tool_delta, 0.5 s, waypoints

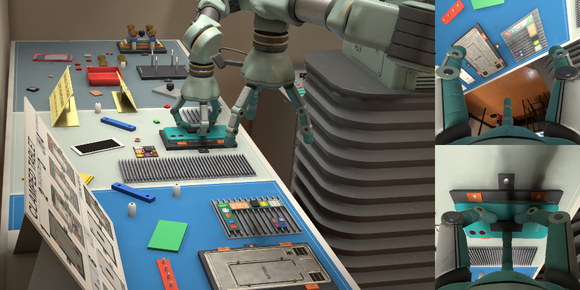R -9 674 1664, 0 100 0, 96 0 -28, 32, tips 0 -27 131, 20 10 130, -20 11 130. L 109 475 1203, 0 100 0, -22 0 97, 142, tips 0 82 147, 71 -41 147, -71 -41 147. Base. Camera 696, 2 39 92, 100 -6 0

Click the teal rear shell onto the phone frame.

R500500496500500502518t500494503i509506504m492506504 L500500499500500500500 B500500500
